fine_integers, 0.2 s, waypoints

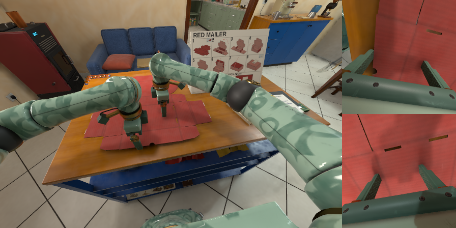R 580 -51 15, 0 1 -100, -100 2 0, 88. L 447 62 20, 1 0 -100, 100 -4 1, 110. Base. Head -11 49. Camera 179 -14 418, 65 -13 -75, -19 -98 0
58046,-5083,1479,-21892,22429,74,8835,44699,6156,1998,22544,21760,41,11000,0,0,0,-1909,8498

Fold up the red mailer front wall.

57814,-5122,-69,-21977,22352,55,8976,45618,6090,2706,22406,21749,179,11000,0,12,0,-1904,8496
